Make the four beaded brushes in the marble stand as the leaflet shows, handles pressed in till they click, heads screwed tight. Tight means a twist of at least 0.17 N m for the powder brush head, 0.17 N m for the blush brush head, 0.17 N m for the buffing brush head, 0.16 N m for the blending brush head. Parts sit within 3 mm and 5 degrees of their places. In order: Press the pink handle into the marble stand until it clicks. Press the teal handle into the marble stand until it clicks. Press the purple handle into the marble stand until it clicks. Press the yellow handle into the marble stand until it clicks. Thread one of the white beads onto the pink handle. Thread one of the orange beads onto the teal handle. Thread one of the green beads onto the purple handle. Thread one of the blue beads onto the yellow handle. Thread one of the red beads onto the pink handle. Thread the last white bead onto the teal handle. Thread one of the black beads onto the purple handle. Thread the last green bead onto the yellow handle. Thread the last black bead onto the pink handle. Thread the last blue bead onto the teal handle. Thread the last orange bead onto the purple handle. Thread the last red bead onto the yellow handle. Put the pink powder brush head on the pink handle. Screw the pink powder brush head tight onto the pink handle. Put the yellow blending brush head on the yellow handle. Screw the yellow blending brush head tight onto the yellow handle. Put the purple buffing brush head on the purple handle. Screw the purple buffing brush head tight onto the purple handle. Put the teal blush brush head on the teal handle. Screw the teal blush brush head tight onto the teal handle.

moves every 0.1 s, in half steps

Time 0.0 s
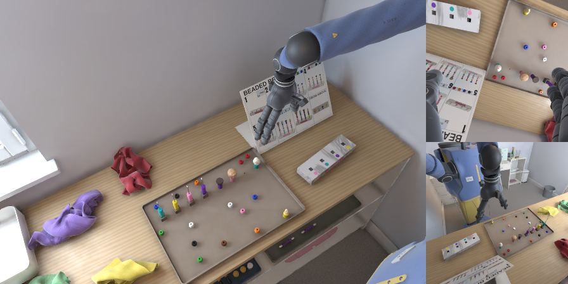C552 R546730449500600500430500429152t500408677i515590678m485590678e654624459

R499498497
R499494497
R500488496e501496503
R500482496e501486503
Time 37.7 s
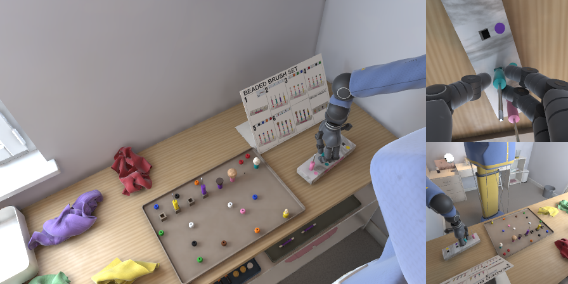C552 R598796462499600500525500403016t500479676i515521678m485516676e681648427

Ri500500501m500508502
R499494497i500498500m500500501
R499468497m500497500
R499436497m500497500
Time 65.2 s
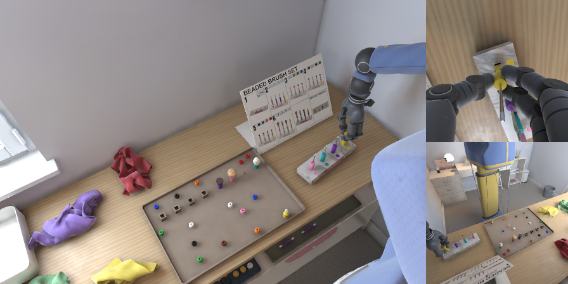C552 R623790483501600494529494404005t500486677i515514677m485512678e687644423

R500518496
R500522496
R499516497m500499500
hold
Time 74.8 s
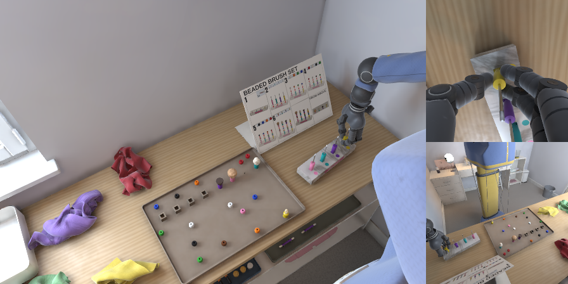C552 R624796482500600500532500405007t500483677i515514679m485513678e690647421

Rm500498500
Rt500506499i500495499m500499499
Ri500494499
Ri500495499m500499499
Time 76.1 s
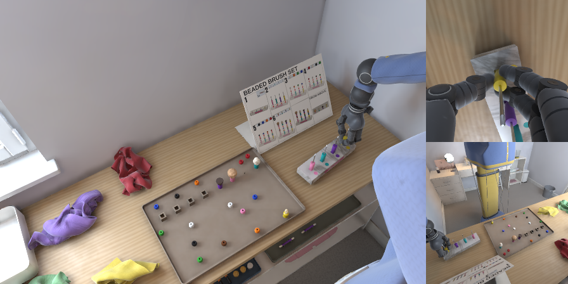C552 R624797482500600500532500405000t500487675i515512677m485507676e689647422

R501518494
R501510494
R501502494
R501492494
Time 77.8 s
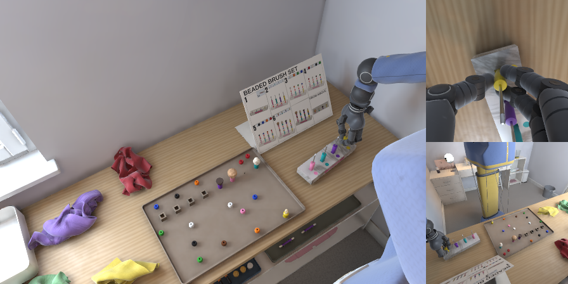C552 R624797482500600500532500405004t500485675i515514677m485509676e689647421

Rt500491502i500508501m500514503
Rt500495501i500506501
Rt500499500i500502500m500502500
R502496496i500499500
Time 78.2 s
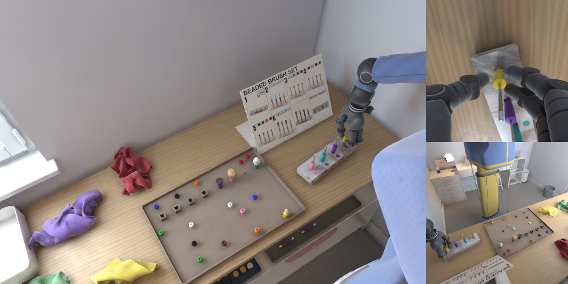C552 R624797482500600500532500405022t500477677i515522678m485522679e690647421

R499474497
R499442497m500499500
R499414497
R501396494t500498500i500502500m500502500
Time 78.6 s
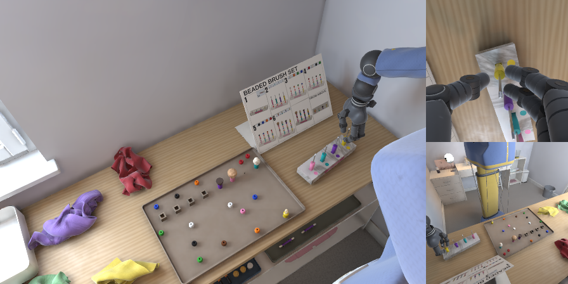C552 R624786482500600501532501405020t500478676i515521678m485521678e694645417

R499388497m500502500
R497392496i500502500
R474414485
R446444469
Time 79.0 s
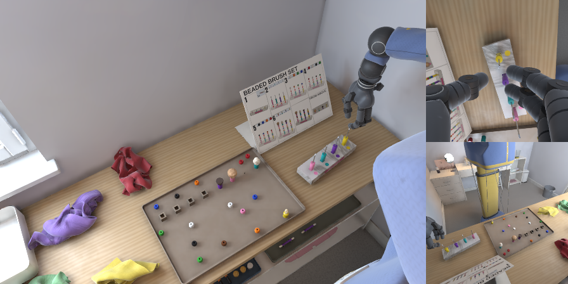C552 R622764481499600501532501405024t500476676i515523678m485523678e699643412

R421480457e469492532
R409510449e458492542
R406522446e451494545
R411524446
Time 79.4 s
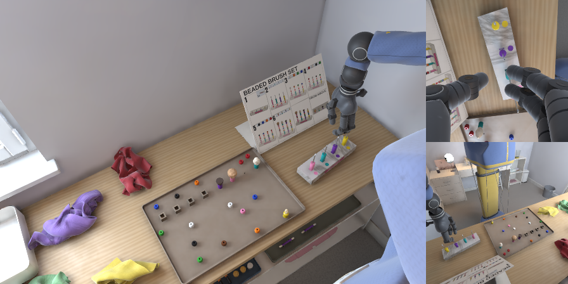C552 R603765471500600500532500405024t500476676i515523678m485523678e691641420

R408522446
R407524444
R408524446
R405524447e429504546
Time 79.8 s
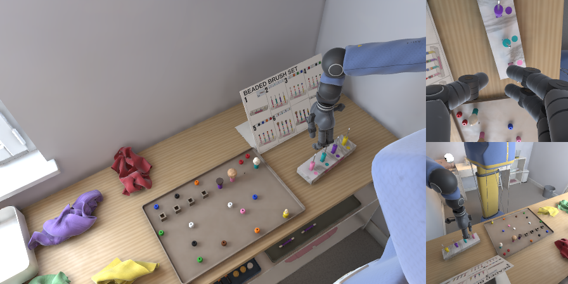C552 R583771460500600501532500405024t500476676i515523678m485523678e678643429

R408522446
R408522446
R409524445
R408522446e410512539
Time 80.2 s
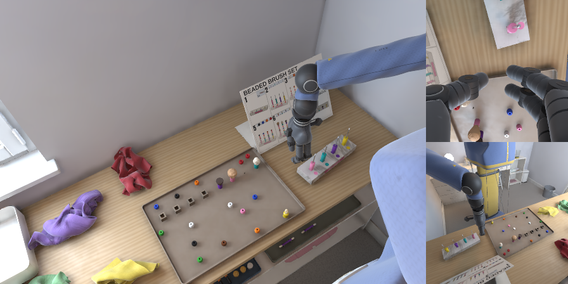C552 R563777449500600501532500405024t500476676i515523678m485523678e660645439

R409522449
R407522448
R410524447
R410524447e402524523
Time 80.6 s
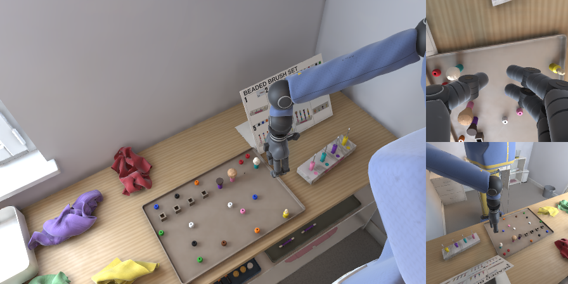C552 R542782438500600501532501405024t500476676i515523678m485523678e638648447

R410524447e399522520
R408524446e401522516
R406522446
R408522446500500500500
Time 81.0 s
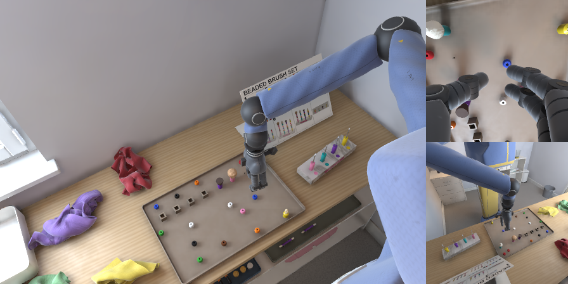C552 R522788427500600501532501405024t500476676i515523678m485523678e615653451

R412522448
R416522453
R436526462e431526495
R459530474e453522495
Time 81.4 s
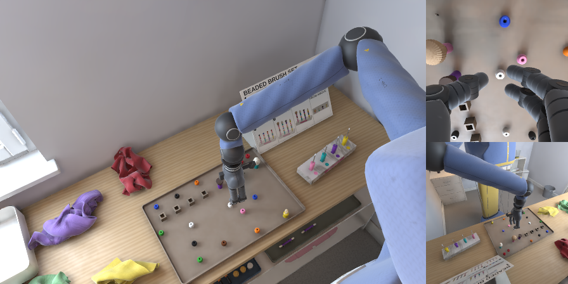C552 R506793418501600500532500405024t500476676i515523678m485523678e594659450

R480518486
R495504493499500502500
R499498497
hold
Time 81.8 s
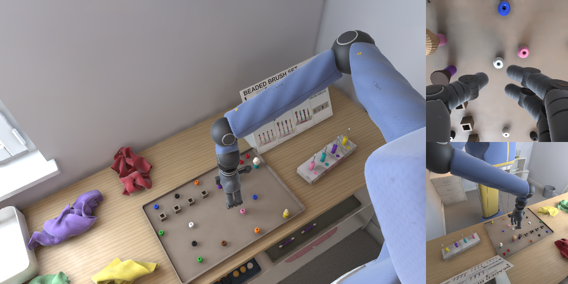C552 R502797416500600500532500405024t500476676i515523678m485523678e591661450

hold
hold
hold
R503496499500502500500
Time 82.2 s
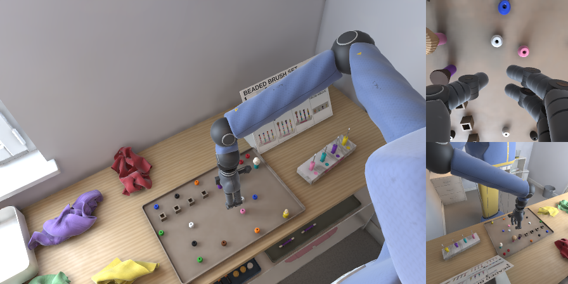C552 R502797416500600500532500405024t500476676i515523678m485523678e591661450

R519492507500512500500
R535488515500522500500
R545484517500526500500
R547486518500528500500
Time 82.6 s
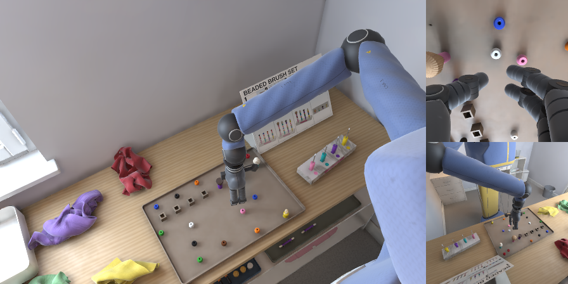C552 R508795419500600500519500402024t500476676i515523678m485523678e600661450

R535500515500522500500
R521512508501514498500
R508510502
R500502500500502500500
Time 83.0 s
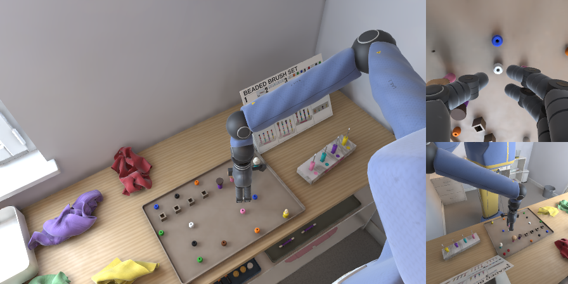C552 R514797422500600500507500400024t500476676i515523678m485523678e605662450

hold
hold
R501514498504500500500
R501534498506500501500e488518497
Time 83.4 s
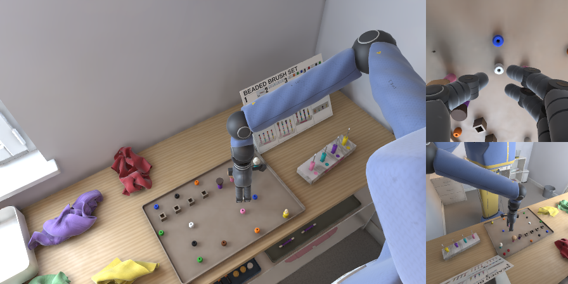C552 R514798422500600501507501400024t500476676i515523678m485523678e605662450

R500542496504500500500e488520497
R499538497504500500500
R499534497
R501528498
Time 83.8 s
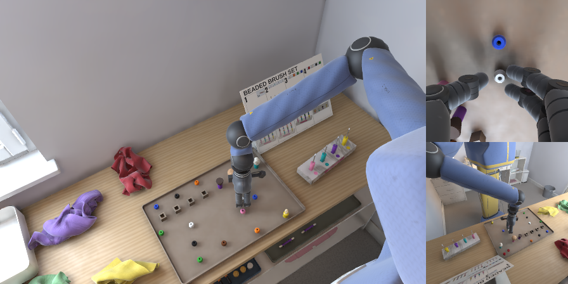C552 R514807422500600504507504400024t500476676i515523678m485523678e602667449

R502516496
hold
hold
R501500498
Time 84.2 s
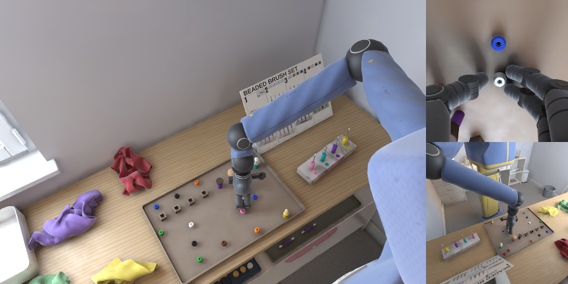C552 R514809422500600503507503400023t500476676i515522677m485522678e602668449

Rt500504500i500497501m500497501
Rm500496500
Rt500505500i500496500m500496500
Rt500504500i500495500m500495500
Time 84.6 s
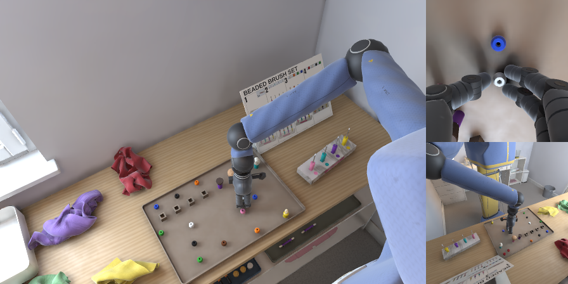C552 R514809422500600503507503400016t500481676i515519678m485518678e602668449

Rt500504500m500496500
Rt500504500i500496500m500496500
R499498497t500504500i500496500m500496500
Rt500499500i500496500m500501500
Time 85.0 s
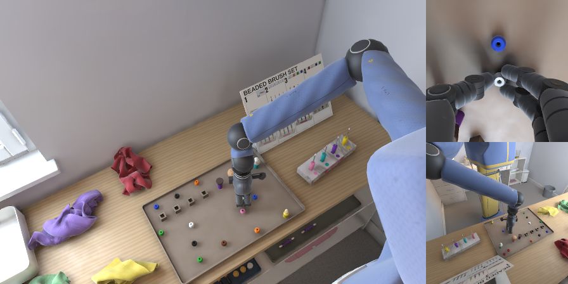C552 R514809422500600503507503400009t500484677i515515678m485515678e602668449

Rt500501500i500501500m500499500
Rt500505498i500499499m500498499
R499496497m500497499
R499474497i500498499
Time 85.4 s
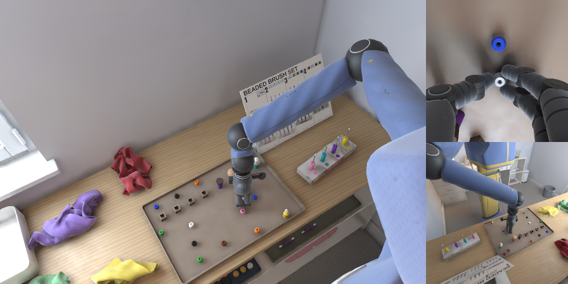C552 R514809422500600504507504400008t500485676i515516678m485515678e602668449

R499452497i500497499m500497499
R499444497
R501452498e511474505
R501470498e503480504
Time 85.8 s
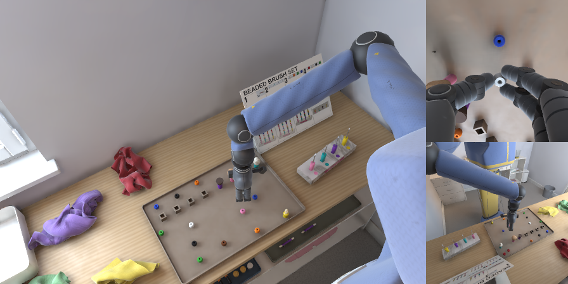C552 R514798422499600504507504400008t500485676i515515678m485515678e604663450

hold
hold
hold
R525484508500498500500
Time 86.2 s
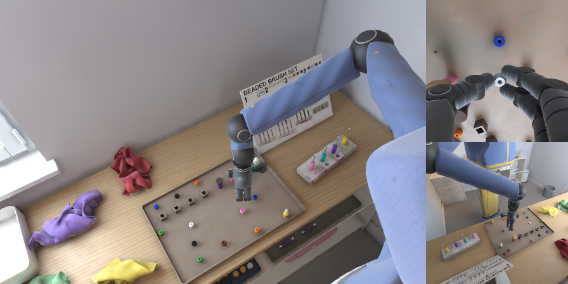C552 R514798422500600504507504400008t500485676i515515678m485515678e604661450

R555472520500494500500
R577462529500492500500
R589458532500492500500
R592454536500490500500e609466486
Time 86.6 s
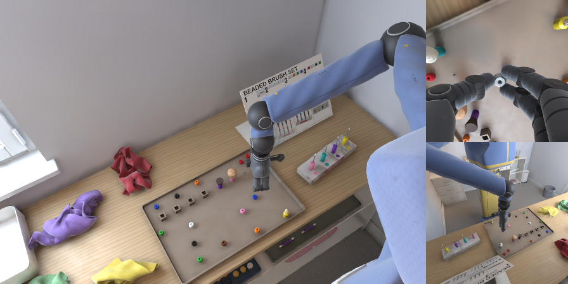C552 R532790429499600504513504401008t500485676i515515678m485515678e623656449

R592454536500490500500e609460482
R590456535500490500500
R592456536501490498500
R592456536501490498500
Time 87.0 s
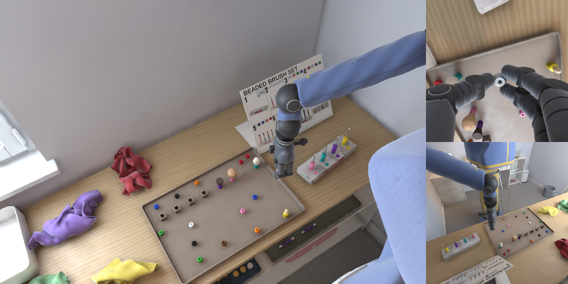C552 R552780438499600504521504402008t500485676i515515678m485515678e647648444

R593456537499492497500
R592456536499492497500e601478458
R592454536500490500500e600476451
R591456533501490498500
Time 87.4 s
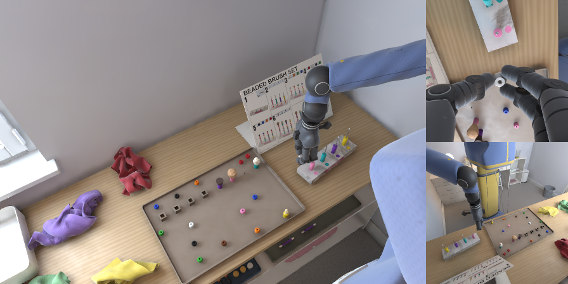C552 R573771446498600503528504404008t500485676i515515678m485515678e670643434

R583460531501492498500
R562480523501494498500
R541500516501496498500
R519504507
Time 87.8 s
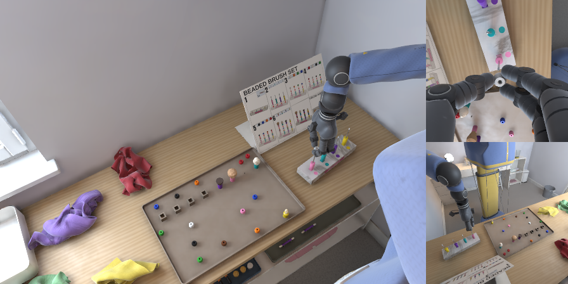C552 R585768451499600503532504405008t500485676i515515678m485515678e683642426

hold
hold
hold
R499514497
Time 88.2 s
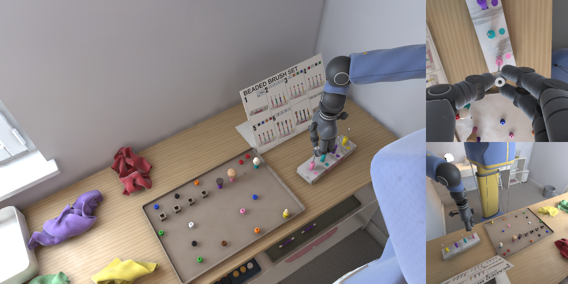C552 R585769451499600504532504405008t500485676i515515678m485515678e684643425

R498532499
R498530499
R498518499
R500514496
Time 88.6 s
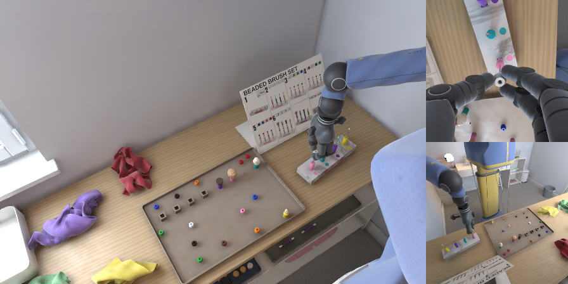C552 R585775452499600503532503405008t500485676i515515678m485515678e682644427

R500516496
R499528497
R499540497
R501544498e487506509
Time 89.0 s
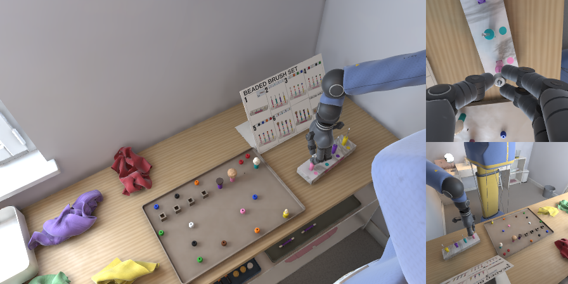C552 R585782451499600503532503405008t500485676i515515678m485515678e679646428

R499542497
R499532497
R500522496
R500508496
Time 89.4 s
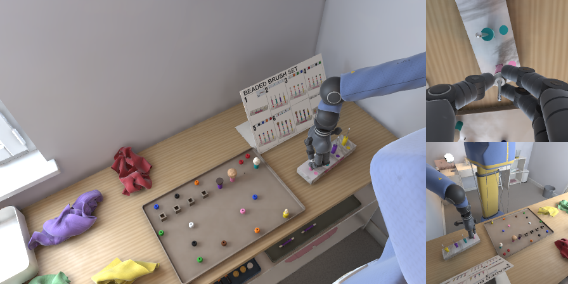C552 R585790451499600503532503405007t500485676i515515677m485515678e677647430

R500500496
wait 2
Rt500502499
Rt500501500i500499500m500499500
Rt500499500i500501500m500501500
Rt500498500i500502500m500502500
Rt500497500i500504500m500504500
